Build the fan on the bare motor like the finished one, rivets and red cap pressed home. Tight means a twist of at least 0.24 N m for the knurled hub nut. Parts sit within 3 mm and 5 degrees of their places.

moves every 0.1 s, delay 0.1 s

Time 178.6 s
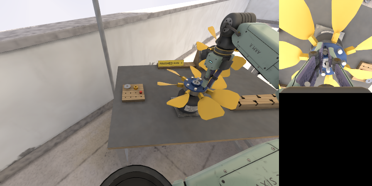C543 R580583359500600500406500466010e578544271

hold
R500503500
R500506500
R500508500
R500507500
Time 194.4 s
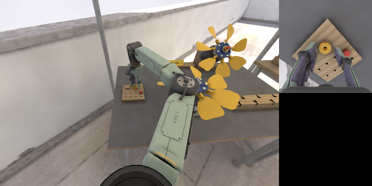C543 R493622407500600500576500435044e539568329

R500501500
R500506500
R500511501
R500513501
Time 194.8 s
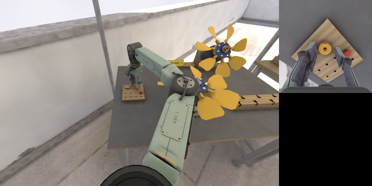C543 R493624407500600500576500435044e538569329

R500511500
R500506500
R500502500
hold
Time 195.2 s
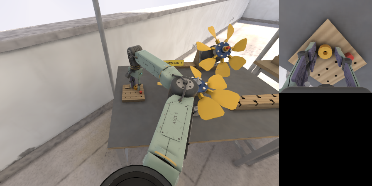C543 R493627407500600500576500435044e539571329

R500500500500500500475
R500500500
hold
hold
hold
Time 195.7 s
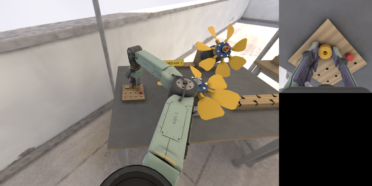C543 R493628407500600500576500435031e539571329

hold
hold
hold
hold
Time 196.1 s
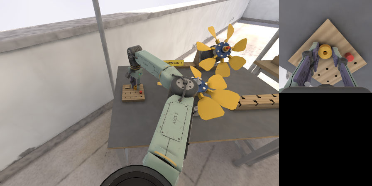C543 R493628407500600500576500435030e539571329

hold
R500487500
R501472499
R507455497500499500500
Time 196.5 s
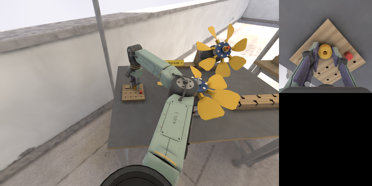C543 R493624407500600500576500435030e539570329

R516448493500498500500
R529448487500496500500
R538456482499494500500
R546461479499493500500
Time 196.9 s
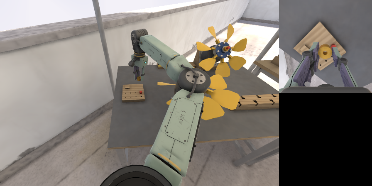C543 R502604403500600501579500438030e542560326

R549466477499493500500
R551470477500492500500
R551472476500491500500
R553474476499491500500e524483469
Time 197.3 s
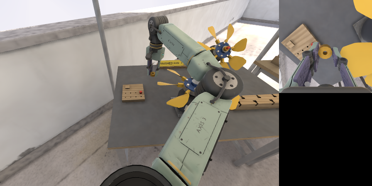C543 R522589393500600501585501448030e555553314

R553475476499491500500e521481468
R553477476499492500500e519486469
R554477475500492500500
R555479475500492500500
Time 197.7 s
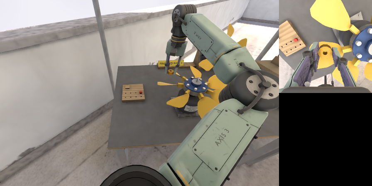C543 R545579383499600500591501459030e565547301

R555481475500493499500
R553488475499494499500
R547495478499495500500
R531506486500497500500
